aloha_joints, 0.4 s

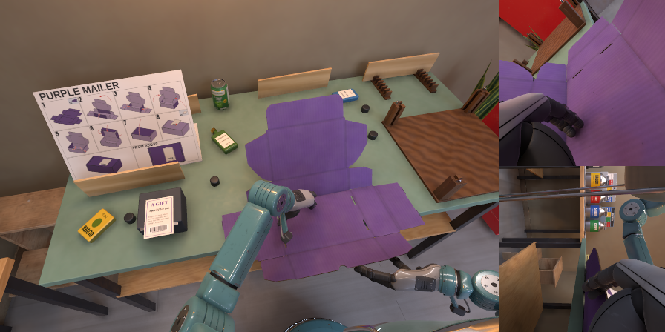R joints -30 13 -4 114 84 -48 -140, 285 -111 797, 72 29 -63, -13 95 29, 96, tips 15 -12 123, 21 106 124, 6 104 126. L joints 30 19 -40 94 45 -65 -33, 455 59 818, 9 3 -100, -35 94 0, 92, tips 15 8 124, 21 -100 125, 4 -98 125. Torso joints 347. Base. Camera 143 228 1517, 59 -8 -81, -18 -98 -4
[0.516, 0.340, -0.705, 1.635, 0.788, -1.139, -0.582, 0.95, 0.015, 0.008, 0.124, 0.021, -0.100, 0.125, 0.004, -0.098, 0.125, -0.525, 0.221, -0.067, 1.984, 1.468, -0.834, -2.450, 1.00, 0.015, -0.012, 0.123, 0.021, 0.106, 0.124, 0.006, 0.104, 0.126, 0.347, 0.000, 0.000, 0.000]

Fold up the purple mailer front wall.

[0.511, 0.336, -0.713, 1.611, 0.783, -1.131, -0.592, 0.91, 0.016, 0.004, 0.125, 0.022, -0.100, 0.125, 0.005, -0.097, 0.126, -0.418, 0.205, -0.200, 2.160, 1.014, -0.856, -1.731, 1.00, 0.015, -0.012, 0.123, 0.021, 0.106, 0.124, 0.003, 0.107, 0.125, 0.347, 0.000, 0.000, 0.000]
